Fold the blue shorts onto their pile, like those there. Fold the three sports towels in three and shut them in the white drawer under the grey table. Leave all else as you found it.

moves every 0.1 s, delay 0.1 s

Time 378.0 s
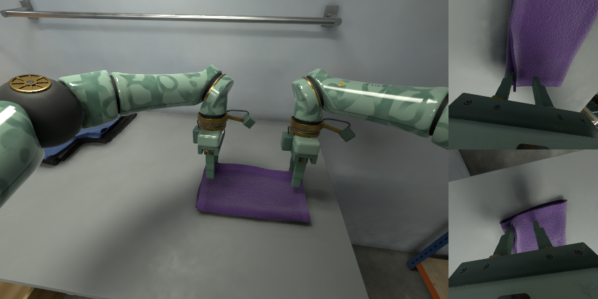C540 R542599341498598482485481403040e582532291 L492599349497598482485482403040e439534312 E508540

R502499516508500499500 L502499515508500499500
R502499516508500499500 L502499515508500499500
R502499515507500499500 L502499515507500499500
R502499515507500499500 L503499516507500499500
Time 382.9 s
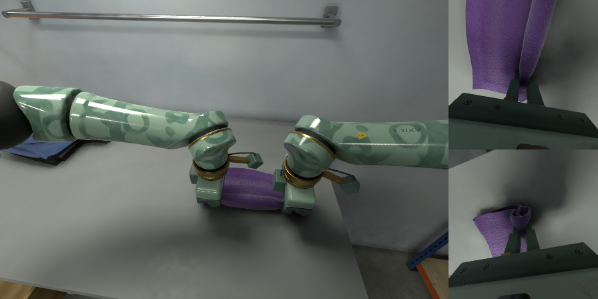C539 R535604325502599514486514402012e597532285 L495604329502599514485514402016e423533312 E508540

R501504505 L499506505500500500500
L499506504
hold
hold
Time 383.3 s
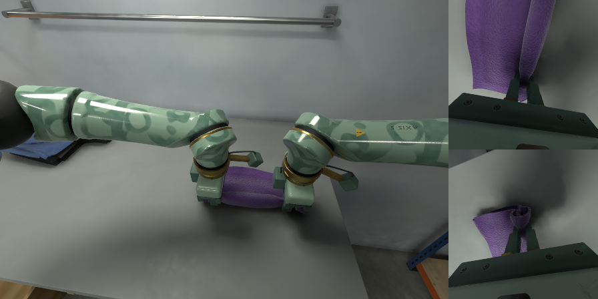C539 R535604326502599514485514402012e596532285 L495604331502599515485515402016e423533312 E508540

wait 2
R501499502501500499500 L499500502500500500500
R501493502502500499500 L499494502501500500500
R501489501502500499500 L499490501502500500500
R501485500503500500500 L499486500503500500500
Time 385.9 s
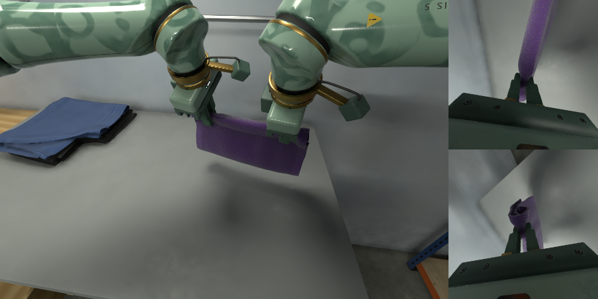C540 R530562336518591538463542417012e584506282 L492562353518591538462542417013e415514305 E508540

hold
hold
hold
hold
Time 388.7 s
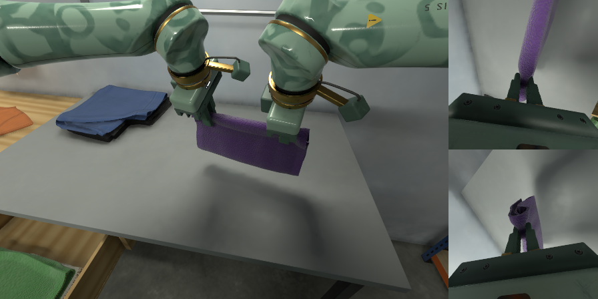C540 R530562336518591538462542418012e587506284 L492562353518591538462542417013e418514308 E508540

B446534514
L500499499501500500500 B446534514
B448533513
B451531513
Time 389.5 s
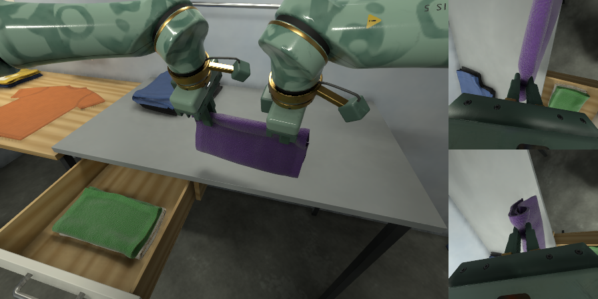C540 R530562336518591539462543418012e586506284 L493562353518590539462543418013e417514307 E508540

B479514506
B486509503
B493504502
B498505502
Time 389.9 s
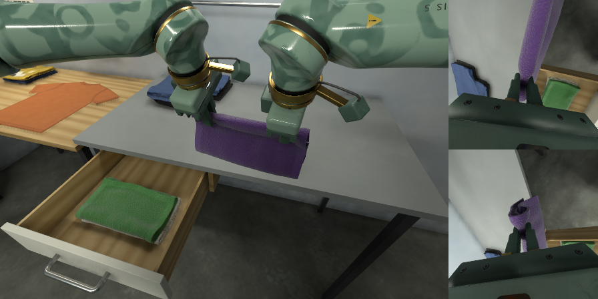C540 R530562336518590539462543418012e585506283 L493562353518590539462543418013e416514305 E508540

B498513505
B496524508
B494534512
B493542515
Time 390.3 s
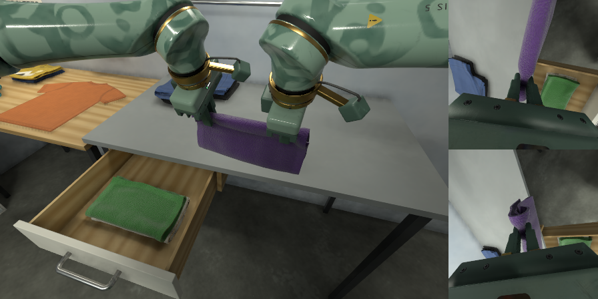C540 R530562336518591538462542418012e586506282 L492562353517591539462542418013e417514305 E508540

B492549517
B491553519
B490555520
R500499498500499500500 B489557521
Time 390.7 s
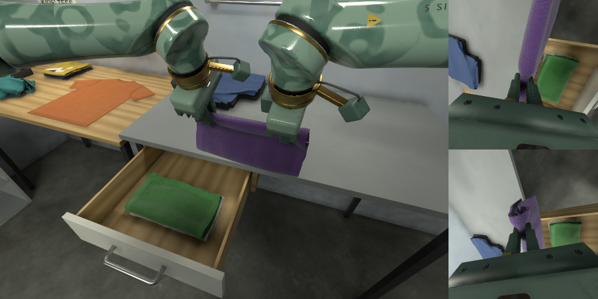C540 R529562336518591538462542418012e588506281 L492562353517591539462542418013e419514305 E508540

B490555519
B491551518
B492545516
B493539514
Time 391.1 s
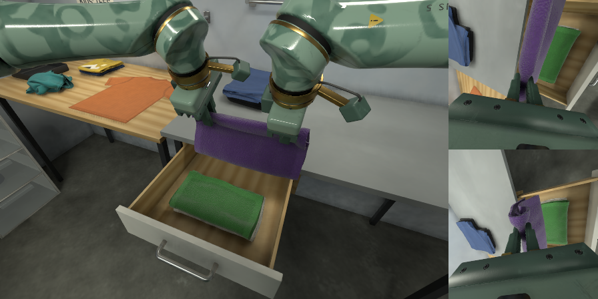C540 R530562336518591538462542418012e588506282 L493562353518590539462543418013e419514305 E508540

L500499499 B495530511
B497521508
hold
hold
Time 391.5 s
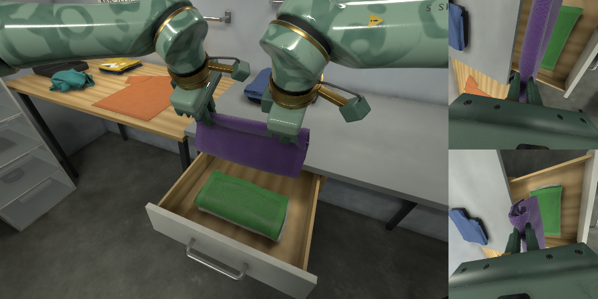C540 R530562336518591538462542418012e585506282 L493562353518590539462543418013e416514305 E508540

hold
hold
hold
hold
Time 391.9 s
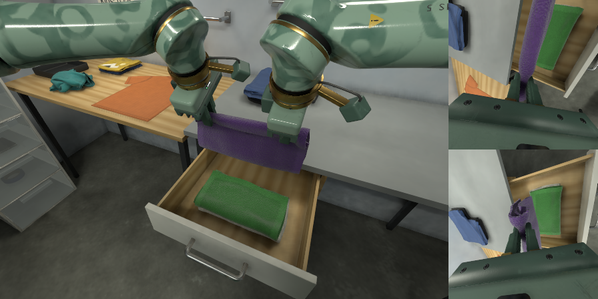C540 R530562336517591539462542418012e585506282 L492562353518591539462542418013e415514305 E508540

hold
hold
hold
hold
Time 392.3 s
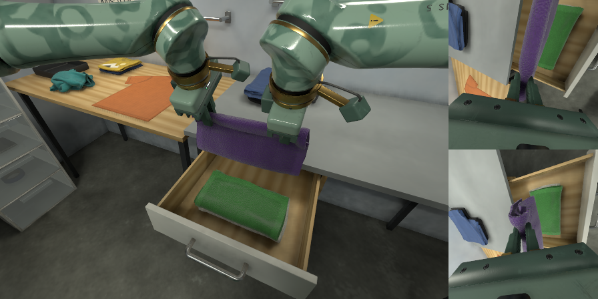C540 R530562336517591538462542418012e585506282 L492562353518591539462543418013e415514305 E508540

hold
hold
hold
hold
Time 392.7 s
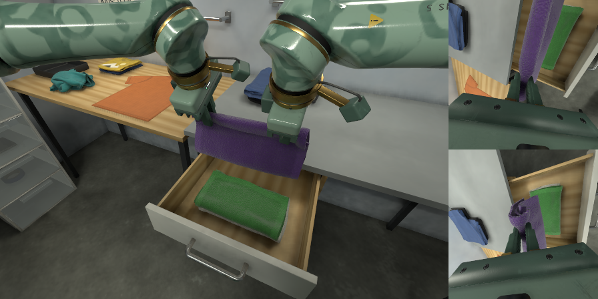C540 R530562336517591538462542418012e585506282 L492562353518591539462543418013e415514305 E508540

hold
hold
hold
hold
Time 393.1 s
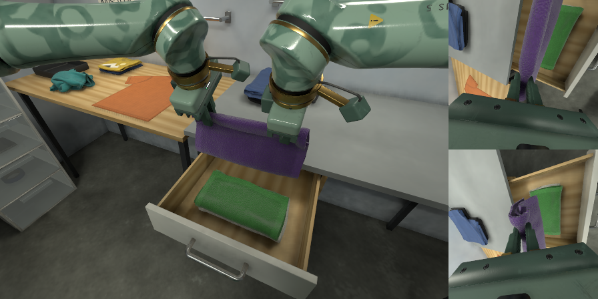C540 R530562336517591538462542418012e585506282 L492562353518591539462543418013e415514305 E508540

hold
hold
hold
hold
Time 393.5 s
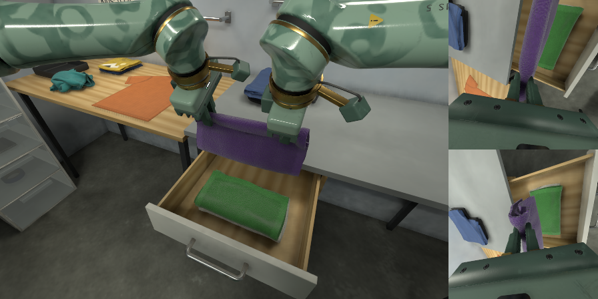C540 R530562336517591538462542418012e585506282 L492562353518591539462543418013e415514305 E508540

hold
hold
hold
hold
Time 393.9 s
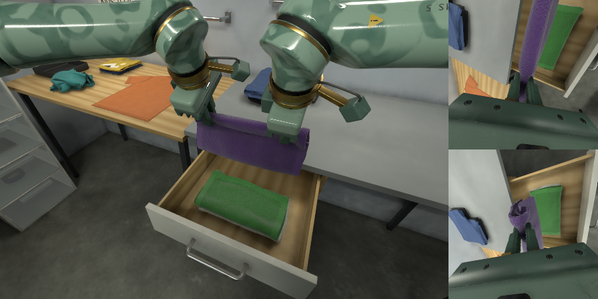C540 R530562336517591538462542418012e585506282 L492562353518591539462543418013e415514305 E508540

R504510507501500499500 L504510507501500499500
R508521515503500499500 L508521515503500499500
R510528520504500498500 L510528520503500499500
R510527519504500498500 L510527520504500499500
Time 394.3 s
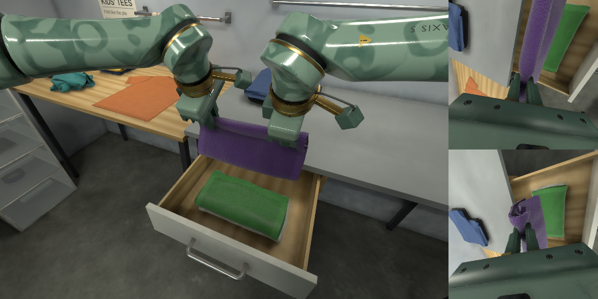C540 R532568340518590540462544419012e585509284 L495568357518590541462545419013e417517306 E508540

R510526518504500498500 L509526518504500498500
R510526518504500499500 L509526518504500498500
R510526519504500498500 L509526519504500498500
R509526518503500498500 L509526518504500499500
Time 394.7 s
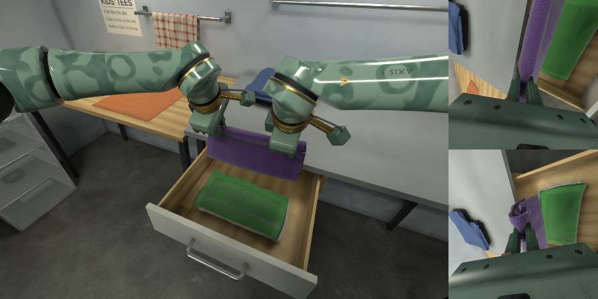C540 R536579348521587545463549421012e585516286 L499579365521587544463549421013e421525309 E508540

R507525513503500498500 L507525514503500499500
R505524509503500499500 L504524509503500499500
R504524507503500499500 L503524507503500499500
R504524506503500499500 L503524506503500499500
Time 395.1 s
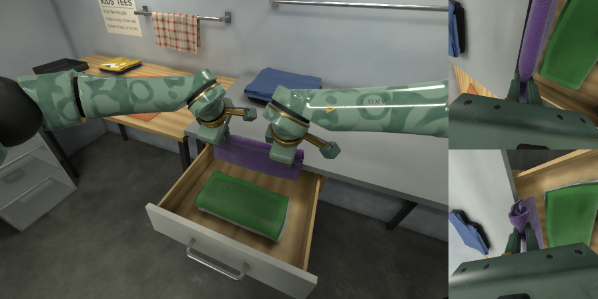C540 R538590354522585548464553423012e585524289 L501590371522585548464553423013e425533311 E508540

R504524506503500499500 L503524506502500499500
R503523505 L502523505502500499500
R498519497 L498519497
R494514488499500500500e498504501 L494514488499500500500e493503499
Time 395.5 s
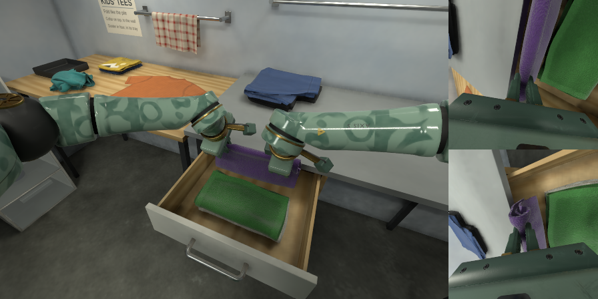C540 R540600356523584550464555424012e584531290 L502600373523584550465555424012e427540312 E508540

R492512482498500501500e498502501 L492512482497500501500
R492512481497500501500 L491511482497500502500
R493513482497500501500 L492513482497500502500
R492513483497500501500 L492513483497500501500
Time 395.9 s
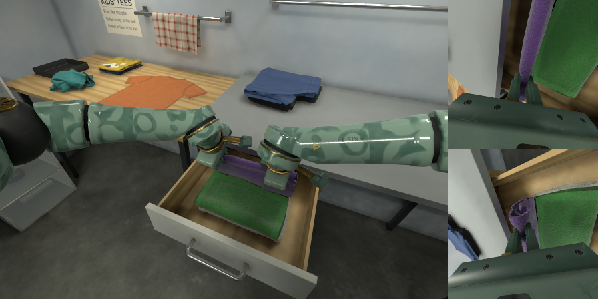C540 R536606350522585547464552423012e584533290 L499606367522585547464552423012e424541311 E508540

R492512484495500502500 L492513484495500502500
R493513485494500503500 L493513485494500503500
R494513486493500503500 L494513486493500503500
R494513486493500503500 L494513486493500503500
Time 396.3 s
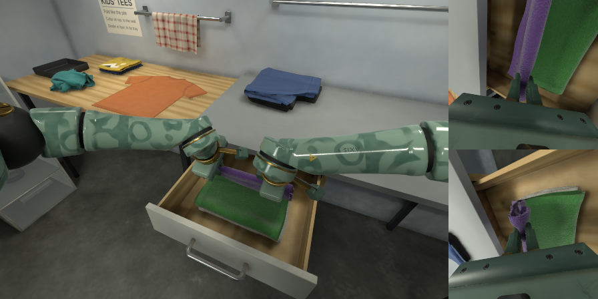C540 R534611344520588542463547420011e584536291 L497611361520588542462547420012e421542311 E508540

R494512486494499503500 L493512486493500503500
R494513486494500503500 L494512486493500503500
R495512488493500503500 L495512488493500503500
R495511490493500504500 L496511490493500503500
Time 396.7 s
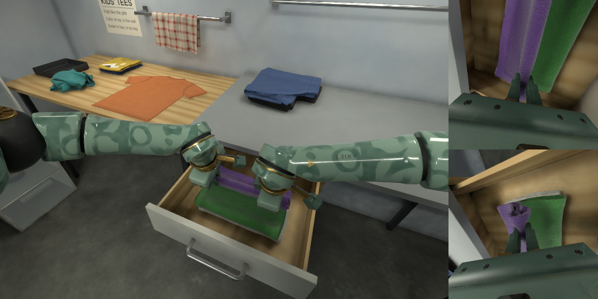C540 R531617338516593533461536416011e584539291 L494617355515593532461536415012e421544311 E508540

R496509491493500504500 L496510491493500503500
R497510491493500503500 L496509491494500504500
R497510491493500503500 L496509490494500504500
R496509492494500503500 L496509491493500503500
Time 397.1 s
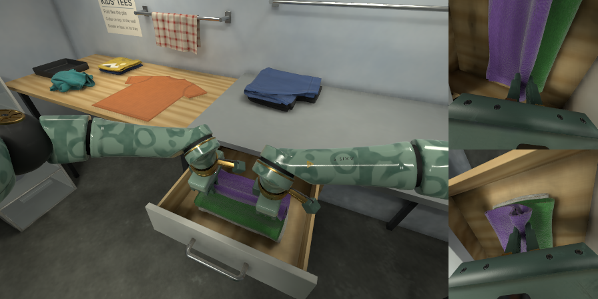C540 R529621334511597523459526412011e584543290 L492621351511597524459526413012e423545311 E508540

R498505494 L497505495
hold
L500499499
R500499499499500500500
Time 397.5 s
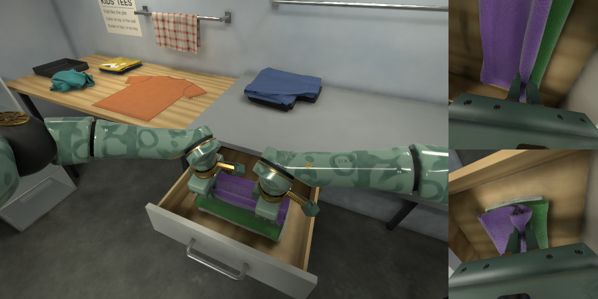C540 R529623332509598520459521411011e584545290 L491623350509598519459521411012e424546311 E508540

hold
hold
hold
hold
R500500499500500500540 L499499499500500500540
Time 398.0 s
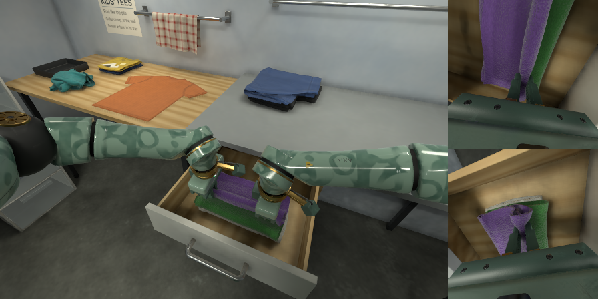C540 R529623332509598519459521411011e584545290 L491623350509598519459521411012e424546311 E508540

R499500499500500500540 L499500498500500501540
R498499496499500501535 L498499496499500501540
R497499494498500501500 L498499494497500501515
R497499492497500502500 L497499493496500501500
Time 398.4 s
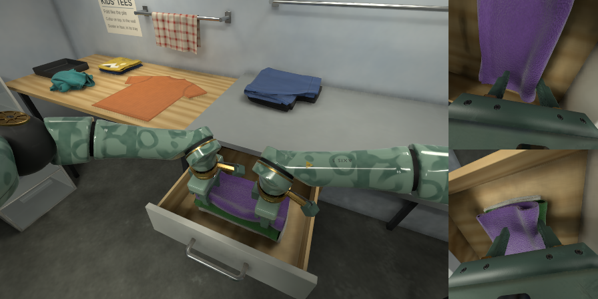C540 R528623332508598518459520411060e584545290 L491623349508598518458520411055e423546311 E508540

R497499492496500502500 L496499492496500502500
R497499492496500501500 L496498492497500502500
R497499493497500501500 L497498492497500502500
R496499493497500502500 L497499492497500501500
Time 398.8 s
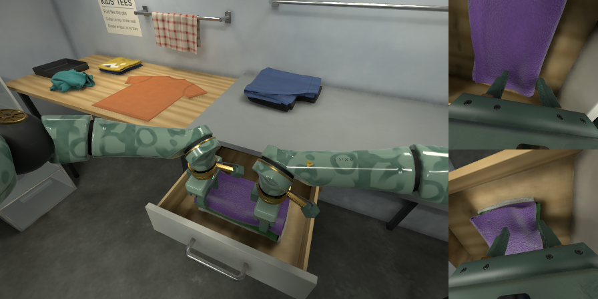C540 R527623329506599513458514410060e585546290 L489623346506599513458514410059e423545311 E508540

R497499493497500502500 L497499493497500501500
R498499495 L498499496498500501500
L499499498
hold
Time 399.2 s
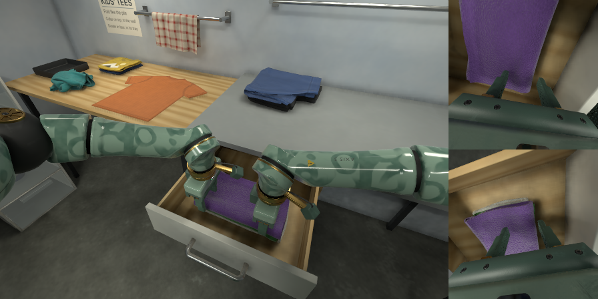C540 R526623326504599510458511410060e585546290 L489623344504599510458511410059e423545311 E508540

hold
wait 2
R500490499 L500490500
R500481499e501485501 L500481500
R500476499 L500476499e498483500
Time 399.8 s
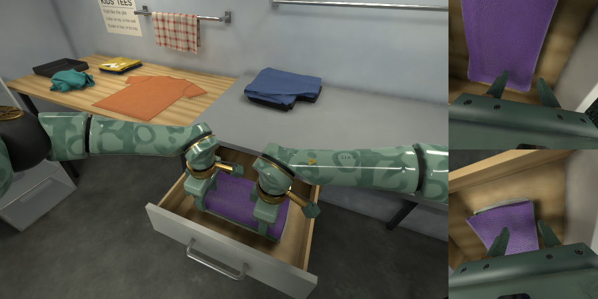C540 R526621326504599510458511410060e585545290 L488620344504599510458511410059e423544311 E508540

R501476499 L500477497
R506473495 L502476492
R511470490501500499500 L503474484501500499500
R514467488 L504473481
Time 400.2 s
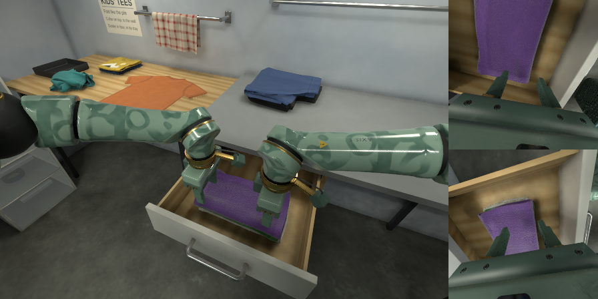C540 R527612326504599510458511410060e587538289 L489612342504599510458511410059e421537311 E508540

R513467488501501499500 L504473480501500499500
R513468488501501500500 L504474480501500500500
R513470489501500499500 L503475481502500500500
R509480493 L502484487
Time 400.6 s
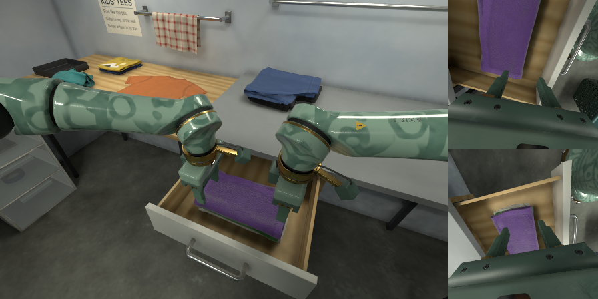C540 R533597320505599512458513410060e594529285 L490600333505599512458513410059e418531310 E508540

hold
R500500499500500500500
hold
hold
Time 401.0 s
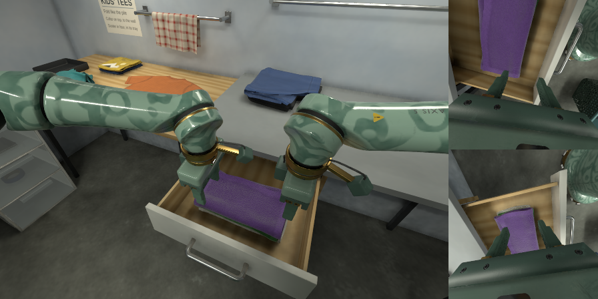C540 R535594319506599513458514410060e597526283 L491597331505599513458514410059e418528309 E508540

R512496491500499500500 L499501482501500499469
R524493483501498500500 L497503466503500498500
R531491478501497500500 L497503457505500497500
R530492478501497499500 L497503457505500498500e492500498
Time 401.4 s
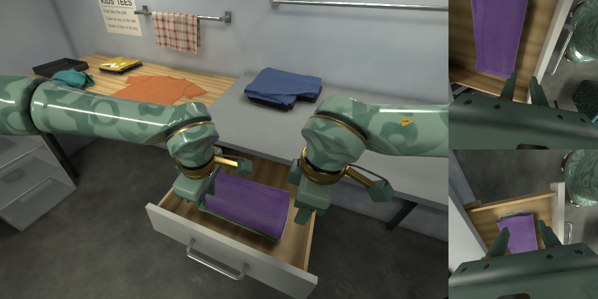C540 R541592315505599514460515410060e602526280 L490598323507598516458517411029e415529308 E508540

R530493479501497499500 L497505457504500498500e497499499
R530493480501497499500 L497505458503500498500e501500500
R530492479501497499500 L497504457504500498500
R529493478500497499500 L497505460504500498500
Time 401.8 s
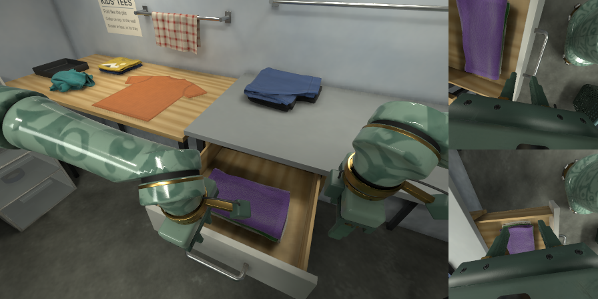C540 R553589306506599516464517408060e614524269 L488600305510597522459525412028e413529308 E508540

R527494479500497500500 L499512475504500498500
R523496481500496500500 L502521491503500498500
R522498481500496499500e517499471 L503525499504500499500
R522498481499496499500 L504525501504500499500
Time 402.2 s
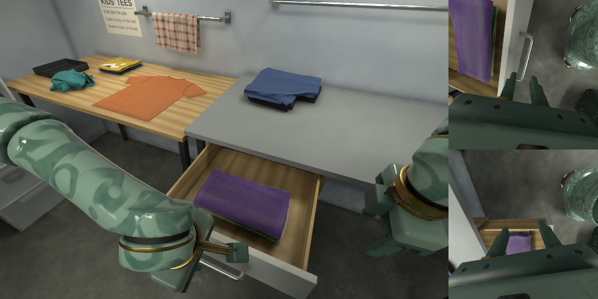C540 R563587299505598517469518407060e624524256 L488605297513595527460530414028e417533309 E508540

R522497481499496500500 L504524501504500498500
R520497482500497500500 L504523501504500498500
R512499488500498500500 L502514500
L500505499
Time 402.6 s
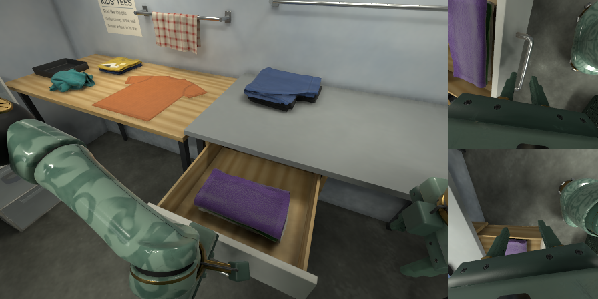C540 R573586290504598518474518405060e630526242 L490616297515593533461537416028e420540311 E508540

hold
L500500500
hold
hold
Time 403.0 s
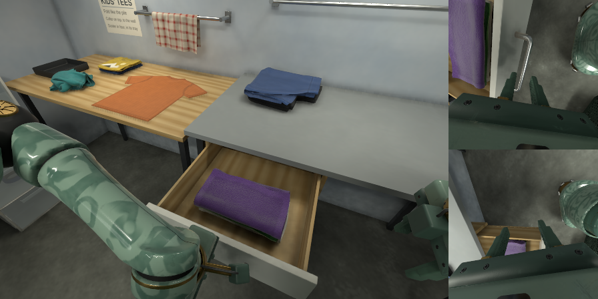C540 R573586290504598517475518405060e631526240 L490617297515593533461537416028e421541311 E508540

hold
L500500501
hold
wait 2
L501507502
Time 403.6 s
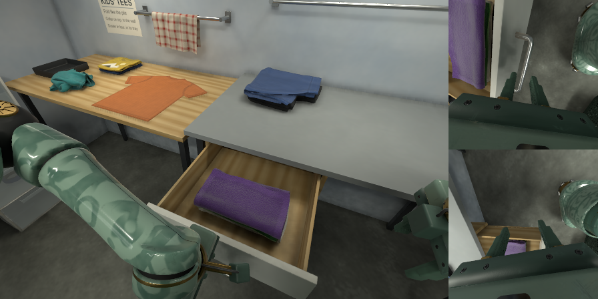C540 R573586290504598517475517405060e631526241 L490617297515593533461537416028e421541311 E508540

L502514505
L503517506
L503516506
L503517506
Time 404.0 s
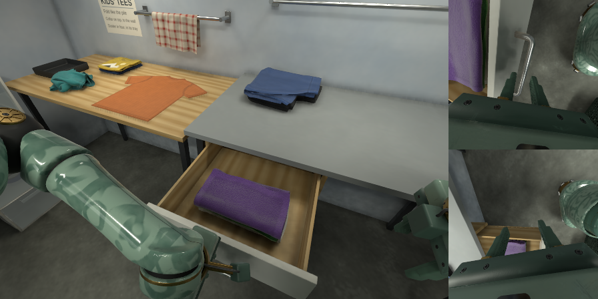C540 R573586290504598517475517405060e631526241 L491621299515593533461537416028e421545311 E508540

L502516506
L501510503
hold
hold
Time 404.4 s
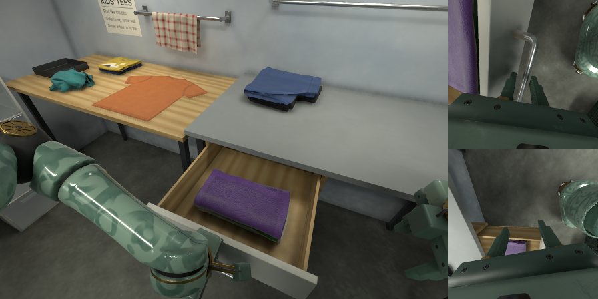C540 R573586290504598517475517405060e631526241 L492627301515593533461537416028e422549310 E508540

hold
hold
L500500500501500500471
hold
hold
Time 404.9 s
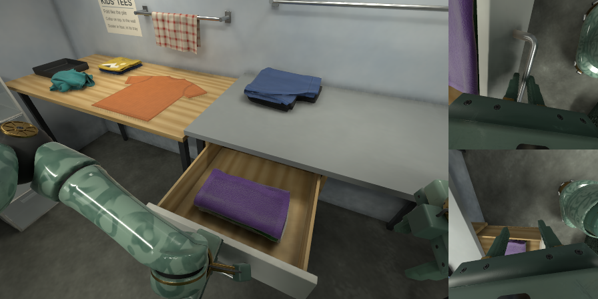C540 R573586290504598517475517405060e631526241 L492628301515593534461537416011e422549310 E508540

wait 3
L502499504
L504499507
L505499510
R501500500 L506499512
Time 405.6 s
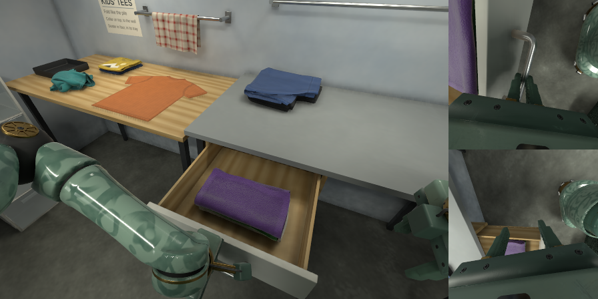C539 R573586290504598517475518405060e631526241 L492628302515593534461537416012e422550310 E508540

L508499517e502496501
L510499522e504496501
R500500500 L512499525e504497501
L512499525e505499501
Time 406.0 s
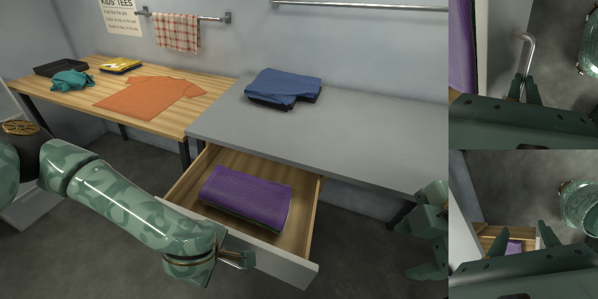C539 R573586290504598517475518405060e631526241 L495628308515593533461536415012e423549311 E508540

L512499525e505499501
L512499525e506500501
L513499525e507499502
L513499525
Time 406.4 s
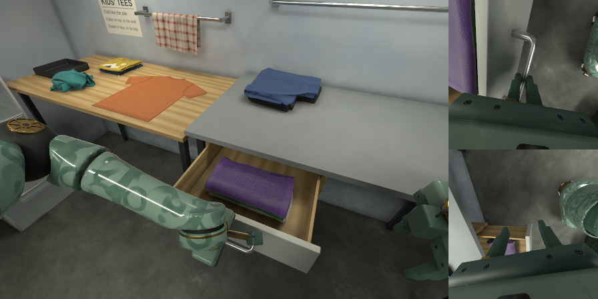C539 R573586290504598517475518405060e631526241 L499628317515593533461536415012e425549311 E508540

L513499525
L513499525
L512499525
L513499525
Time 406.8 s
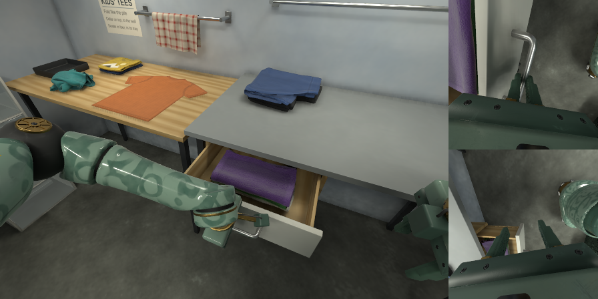C540 R573586290504598517475518405060e631526241 L503628325515593533461536415012e429549312 E508540

L513499525
L513499524
L512499524
L513499525
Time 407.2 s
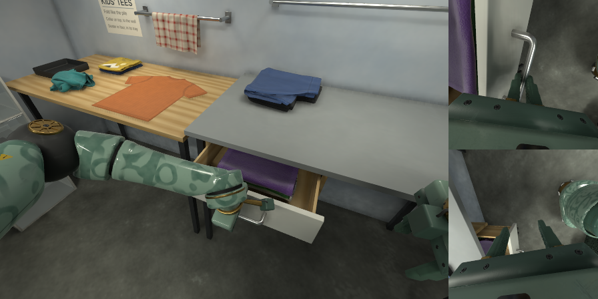C539 R573586290504598517475518405060e631526241 L508628335515593533461536415012e433550312 E508540

L513499524e514500500
L513499524
L513499524
L513499524
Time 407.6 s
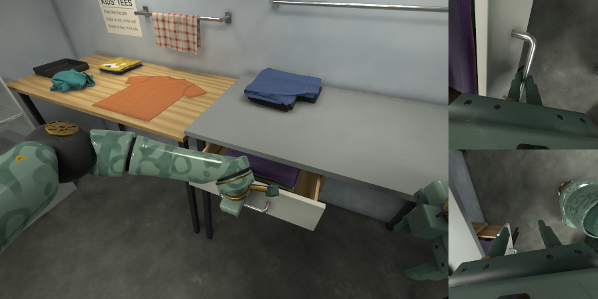C539 R573586290504598517475518405060e631526241 L513628345515593533461536415012e438551312 E508540

L513499524
L513499524
L513499524
L513499523
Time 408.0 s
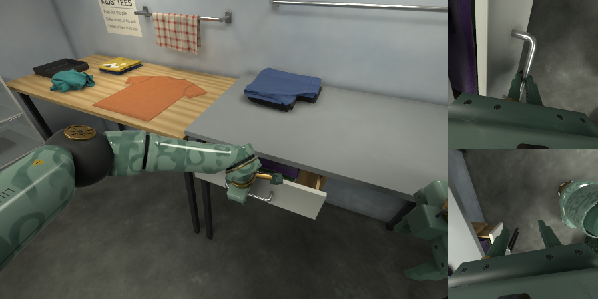C539 R573586290504598517475518405060e631526241 L517628354515593533461536415012e445552311 E508540

L510499518
L508499513
L507499510
L507499510
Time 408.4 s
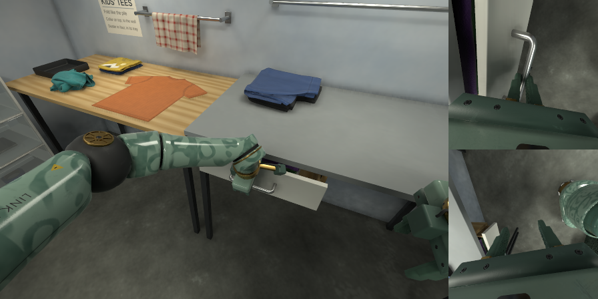C540 R573586290504598517475518405060e631526241 L520628361515593533461536415012e451554310 E508540

L507499510
L506499509
L506499509
L506499509
